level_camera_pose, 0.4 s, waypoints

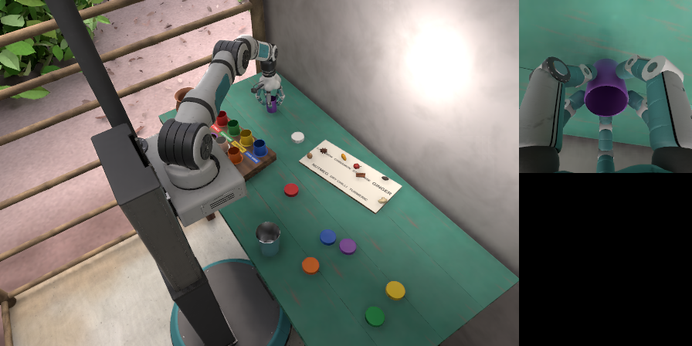R -37 1068 1342, 0 100 0, 14 0 99, 48, tips 0 -30 147, 31 -10 146, 20 27 147, -19 27 146, -30 -10 147. Base. Camera 1123, -6 76 65, 100 9 0
R491767586500600500514500599048t500500500i500500500m500500500r500500500l500500500 B500500500

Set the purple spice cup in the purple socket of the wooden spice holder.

R491767586500600500514500599032t500506499i495502500m497496498r502496500l506502498
